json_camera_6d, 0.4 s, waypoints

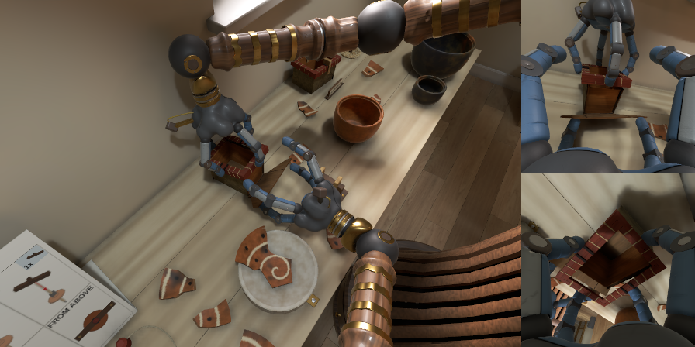R -73 -52 766, 24 64 73, 53 -72 45, 110, tips 0 -63 178, 78 4 178, -1 67 178, -79 4 179. L 36 6 704, -72 -53 45, 30 -82 -49, 170, tips 0 95 179, 95 0 179, 0 -95 179, -95 0 179. Base. Camera 720, -2 -55 -83
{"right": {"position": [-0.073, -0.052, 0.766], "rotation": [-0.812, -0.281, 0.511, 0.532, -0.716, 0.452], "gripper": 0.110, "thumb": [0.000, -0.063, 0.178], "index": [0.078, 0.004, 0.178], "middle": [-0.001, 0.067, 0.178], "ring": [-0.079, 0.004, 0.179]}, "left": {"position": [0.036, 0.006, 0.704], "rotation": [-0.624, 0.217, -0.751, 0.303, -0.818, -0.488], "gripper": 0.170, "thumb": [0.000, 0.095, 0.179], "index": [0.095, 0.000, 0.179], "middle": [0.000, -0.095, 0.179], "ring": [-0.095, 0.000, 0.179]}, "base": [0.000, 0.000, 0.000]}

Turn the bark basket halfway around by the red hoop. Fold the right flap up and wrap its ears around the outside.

{"right": {"position": [-0.071, -0.049, 0.771], "rotation": [-0.811, -0.267, 0.521, 0.531, -0.709, 0.463], "gripper": 0.095, "thumb": [0.000, -0.047, 0.176], "index": [0.035, 0.012, 0.170], "middle": [0.000, 0.020, 0.163], "ring": [-0.032, 0.013, 0.169]}, "left": {"position": [0.044, -0.002, 0.709], "rotation": [-0.587, 0.017, -0.810, 0.455, -0.820, -0.346], "gripper": 0.169, "thumb": [0.000, 0.095, 0.179], "index": [0.094, 0.000, 0.179], "middle": [0.001, -0.093, 0.180], "ring": [-0.094, 0.000, 0.179]}, "base": [0.000, 0.000, 0.000]}
